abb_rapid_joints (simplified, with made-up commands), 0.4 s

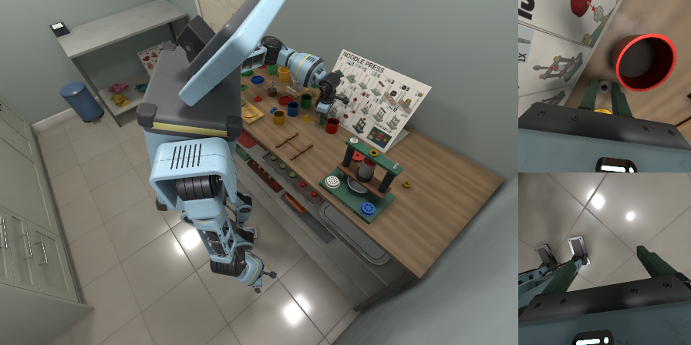R joints 19 23 -73 40 25 -20 52, 118 -300 393, 0 0 -100, -2 -100 0, 110. L joints 94 48 -94 90 -99 77 9, 513 300 877, 0 1 -100, -56 -83 -1, 25. Torso joints 476. Base. Camera 210 -616 1716, -3 60 -80, 100 -5 -8
T_ROB_R: MoveAbsJ [19.0,22.8,-73.1,39.7,24.8,-19.9,51.6], v10, fine, tool0;
T_ROB_R: g_MoveTo 110.0;
T_ROB_L: MoveAbsJ [94.1,48.1,-93.5,89.8,-99.2,77.2,8.8], v10, fine, tool0;
T_ROB_L: g_MoveTo 24.9;
Set_torso [475.7];
Set_base [0.0,0.0,0.0];

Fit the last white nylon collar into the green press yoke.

T_ROB_R: MoveAbsJ [19.0,23.1,-72.9,40.4,24.4,-20.2,51.9], v10, fine, tool0;
T_ROB_L: MoveAbsJ [100.9,50.0,-92.6,93.5,-95.0,83.0,9.7], v200, fine, tool0;
T_ROB_L: g_MoveTo 21.8;
Set_base [-0.1,0.1,0.0];
